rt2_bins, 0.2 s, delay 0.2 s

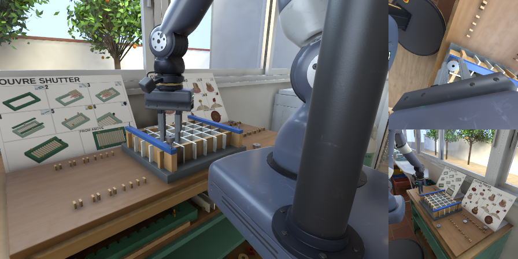R 318 194 137, 0 0 -100, 56 83 0, 27. Base. Camera -182 360 317, 87 -40 -29, -42 -91 2

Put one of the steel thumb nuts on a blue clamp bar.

0 128 128 125 128 128 128 255 128 128 128
